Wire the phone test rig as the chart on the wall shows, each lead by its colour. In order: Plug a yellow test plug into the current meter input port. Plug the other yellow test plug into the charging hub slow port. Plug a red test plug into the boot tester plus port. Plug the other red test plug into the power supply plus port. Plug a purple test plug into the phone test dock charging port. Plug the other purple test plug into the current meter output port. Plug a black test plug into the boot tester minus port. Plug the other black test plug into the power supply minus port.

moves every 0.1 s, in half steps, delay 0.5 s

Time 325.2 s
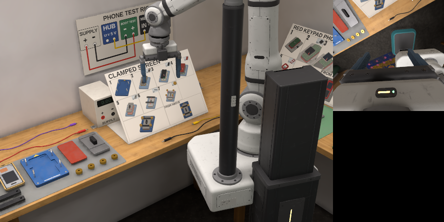C530 R489659586500600500597500525110e564562547

hold
B500500502
B500500509
B500500519
B500500533
R499500497 B500500546
B501500557
B501500569
B501500580
B501500591
R499500497 B501501599
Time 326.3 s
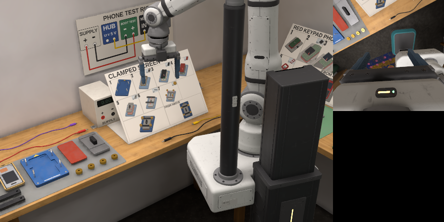C530 R487659584500600500596500527110e564562547

B501500607
R501500498500498500500 B501500614
B502502619
B502502620
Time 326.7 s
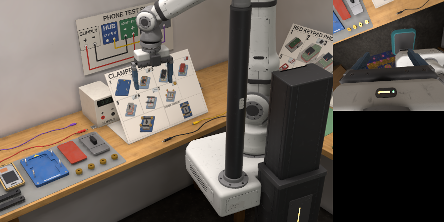C530 R481659573500600500592500539110e562562546

B499499617
B499500617
R497500500 B500503616
B494501617
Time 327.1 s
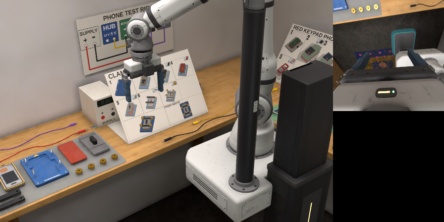C530 R476659553500600500582500557110e559562544

B489503618
B489508615
B497517594
B500519591
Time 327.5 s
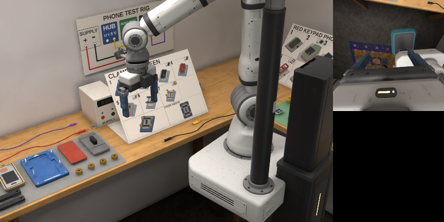C530 R473657532499600500565501576110e556562542

B504514574
R484510496 B506507546
B508505541
R534486507499502504500 B508506530
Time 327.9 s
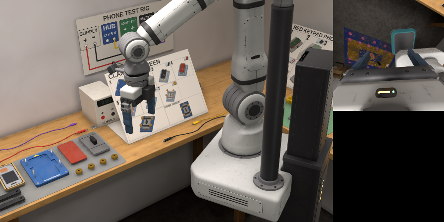C530 R479658512499600500546501589110e559562542

B501508518
B501508515
R491506495 B509509513
B521508510
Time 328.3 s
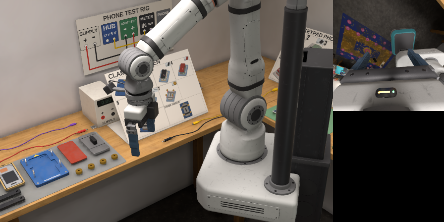C530 R479660489502600500528499596110e556562535

B536507501
B545505491
B547502483
B543501481
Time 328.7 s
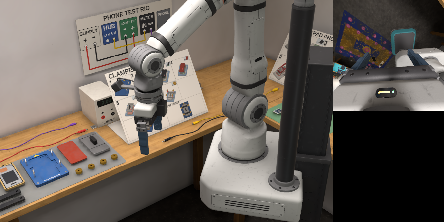C530 R484658488499600500525500597110e555562536

B536501481
B525500481
B513500482
hold
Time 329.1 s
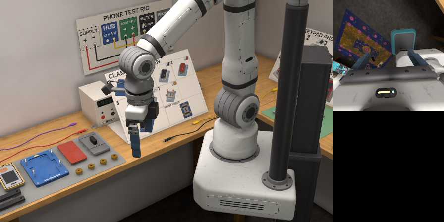C530 R475658486499600500520500598110e541562535

hold
hold
hold
hold
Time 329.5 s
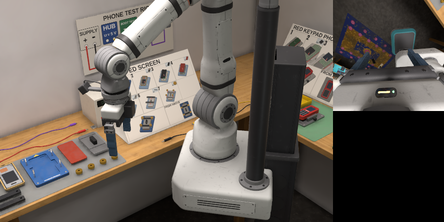C530 R463657489498600500521501598110e529562540

hold
hold
hold
hold
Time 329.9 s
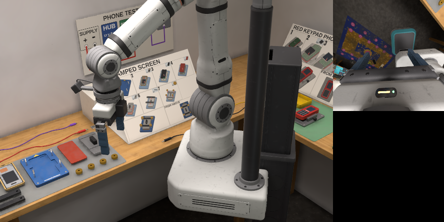C530 R458658491499600500523500597110e527562540

hold
R500502500 B500500500
R500512500e500514500
R500530500e500530500
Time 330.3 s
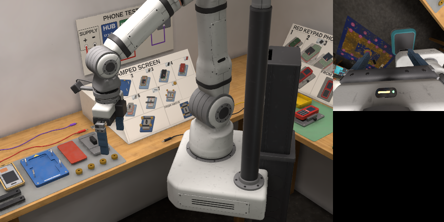C530 R457659491500600500523500597110e527562540

R500544500e500542500
R500554500e496544499
R500552500e498544498
R500546500e500544500
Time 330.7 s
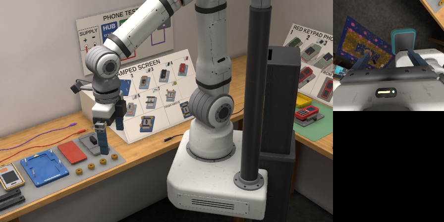C530 R457659491500600500523500597110e527562540

R500540500e502544502
R500538500e502544502
R500530500e505544503
R500516500e505528503
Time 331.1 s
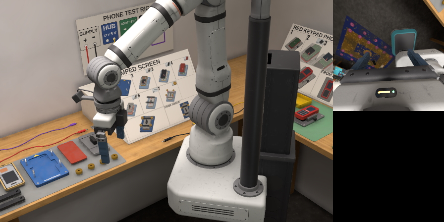C530 R457667491500600500523500597110e526569539

hold
hold
hold
hold
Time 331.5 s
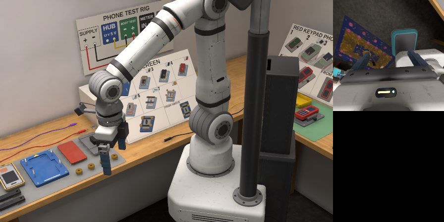C530 R457677491500600500523500597110e526578539

E499500
E485498
E458494
E423489
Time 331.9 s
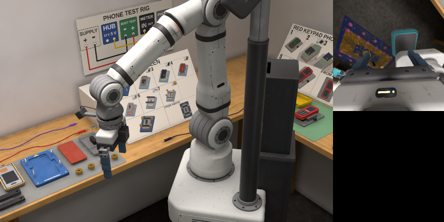C530 R457678491500600500523500597110e527582540

E391484
E369481
E361480
E369481
E392484
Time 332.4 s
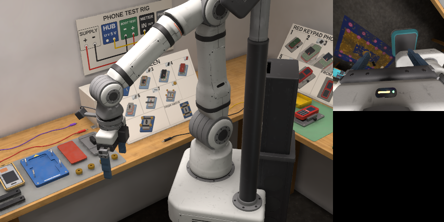C530 R457679491500600500523500597110e527582540

E426489
hold
hold
hold
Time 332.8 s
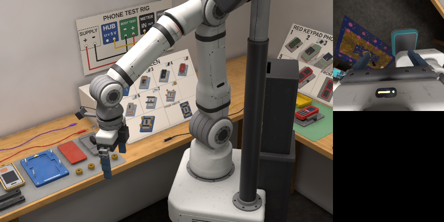C530 R457679491500600500523500597110e527582540

hold
hold
hold
R500500504500500500460
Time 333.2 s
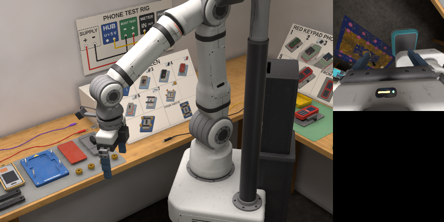C530 R457679491500600500523500597110e527582540

R499498522499496497460
R497496548497492494460
R496494580494488490460
R494494601493484487460
R493492616493480487460
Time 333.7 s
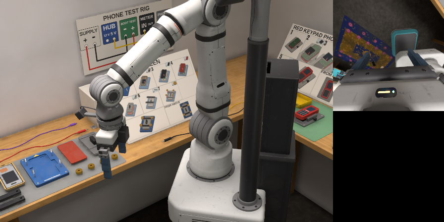C530 R457679491500600500523500597110e527582540

R493492623492478485463
R495492629492478485500
R494492630493478483500
R494492630493478483500
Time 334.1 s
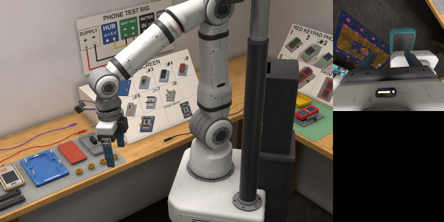C530 R457678503505600497517502599086e530582541

R491492631493478483500
R491490631494478486500
R493490632494476486500
R493490632493476483500
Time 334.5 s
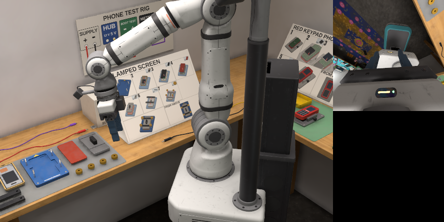C530 R455676528516598492502508600050e531582542

R493492632493478483500
R490492633493478483500
R493490632495478484500
R492490634495476484500
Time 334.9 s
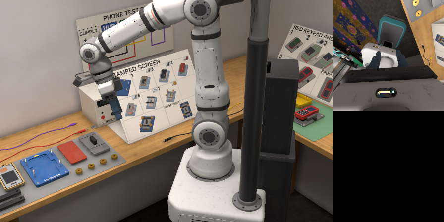C530 R454674555528595489488515598044e522582543

R490490633493476483500
R490492633492478485500
R492492634492478485500
R492490634493478483500
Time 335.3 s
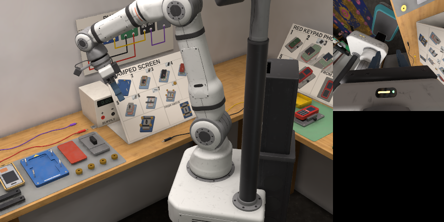C530 R453672583541591489474523594044e509584550

R492490634493476483500
R489490635493476483500
R492490634493478483500
R497496625494478486500
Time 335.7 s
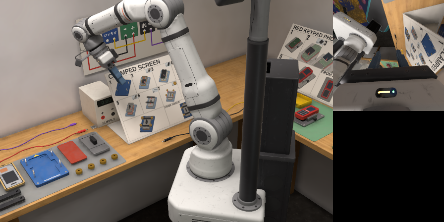C530 R451670610552585491463532587044e495590563

R503504608496480486500
R515516569498488490500
R522526535500494496500
R518518509
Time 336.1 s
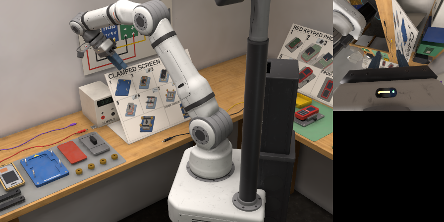C530 R450668637562578495454542578044e484601579

hold
R500500500
hold
R502502501
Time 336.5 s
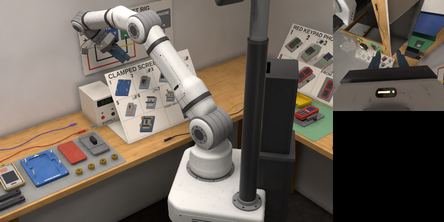C530 R452670656569573499450549572044e477613592

R514514503
R528526506498500499500
R544538510
R549542510
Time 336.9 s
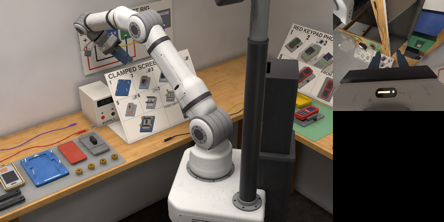C530 R453671657569573500449548571044e478612592

R544536507
R531526505501498498500
R516514504
hold
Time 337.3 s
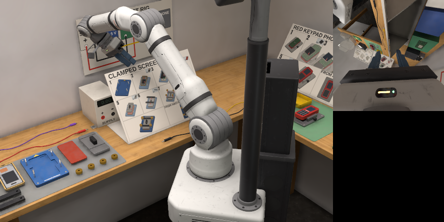C530 R457675657569572499449549571044e479612592

hold
hold
R500500500500500500460
R500500500500500500460
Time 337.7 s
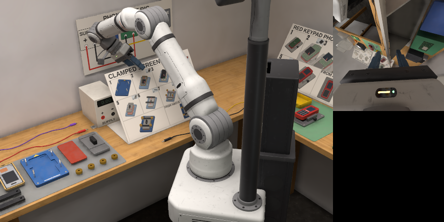C530 R465682659570572500449549571044e483610593

R501500498500500500460
R501500498500500500460
R500500500500500500466
hold
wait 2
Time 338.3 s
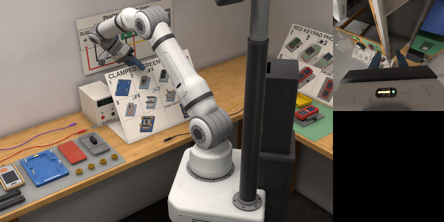C530 R465682659570572500449549571038e483610593

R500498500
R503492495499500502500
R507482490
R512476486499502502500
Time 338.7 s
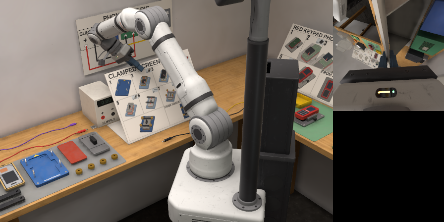C530 R465682659570572500449549571004e483610593

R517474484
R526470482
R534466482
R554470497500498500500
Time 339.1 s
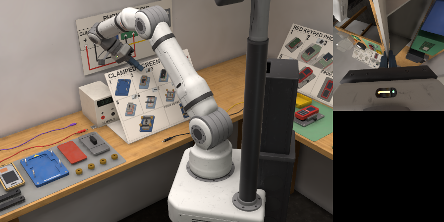C530 R466682659569572500449549571003e483610593

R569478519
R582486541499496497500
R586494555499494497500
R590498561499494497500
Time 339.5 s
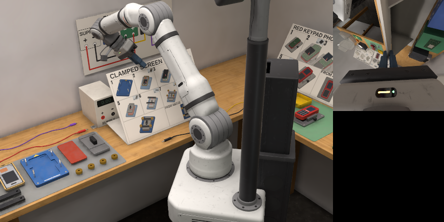C530 R470676655569572499450549571005e487605590

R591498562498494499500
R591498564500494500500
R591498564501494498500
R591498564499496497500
